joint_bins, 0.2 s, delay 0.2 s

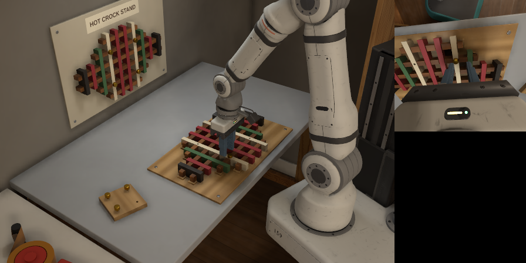R joints 79 8 138 0 33 -8, 125 -325 869, 1 -1 -100, 94 33 0, 30. Torso joints 416. Base. Camera 803 534 1671, -46 -69 -56, -83 56 -2

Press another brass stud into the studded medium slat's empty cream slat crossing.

105 135 118 131 130 150 68 128 128 128 128
